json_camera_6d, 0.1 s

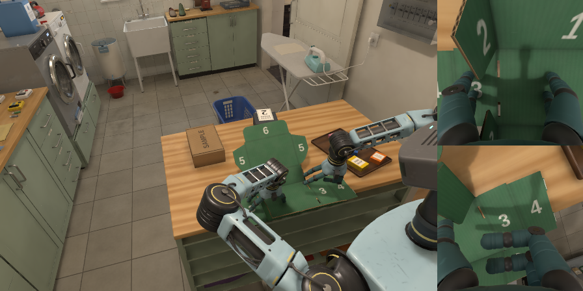R 431 143 1067, 11 67 74, 98 3 -17, 52, tips 22 -89 117, 19 -21 85, -19 -21 85, -19 -92 115. L 188 216 1075, 1 60 80, 97 -20 14, 112, tips 18 66 131, 19 -66 131, -19 -66 131, -19 67 131. Base. Camera 1756, -8 -78 -62
{"right": {"position": [0.431, 0.143, 1.067], "rotation": [0.142, -0.742, 0.655, 0.984, 0.034, -0.174], "gripper": 0.052, "thumb": [0.022, -0.089, 0.117], "index": [0.019, -0.021, 0.085], "middle": [-0.019, -0.021, 0.085], "ring": [-0.019, -0.092, 0.115]}, "left": {"position": [0.188, 0.216, 1.075], "rotation": [-0.243, -0.775, 0.584, 0.970, -0.202, 0.135], "gripper": 0.112, "thumb": [0.018, 0.066, 0.131], "index": [0.019, -0.066, 0.131], "middle": [-0.019, -0.066, 0.131], "ring": [-0.019, 0.067, 0.131]}, "base": [0.000, 0.000, 0.000]}

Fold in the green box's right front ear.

{"right": {"position": [0.481, 0.123, 1.041], "rotation": [0.012, -0.732, 0.681, 0.988, -0.097, -0.123], "gripper": 0.055, "thumb": [0.019, -0.092, 0.115], "index": [0.019, -0.022, 0.085], "middle": [-0.019, -0.022, 0.084], "ring": [-0.019, -0.092, 0.116]}, "left": {"position": [0.189, 0.223, 1.080], "rotation": [-0.238, -0.778, 0.582, 0.971, -0.188, 0.146], "gripper": 0.112, "thumb": [0.018, 0.066, 0.131], "index": [0.019, -0.066, 0.131], "middle": [-0.019, -0.056, 0.135], "ring": [-0.019, 0.054, 0.135]}, "base": [0.000, 0.000, 0.000]}
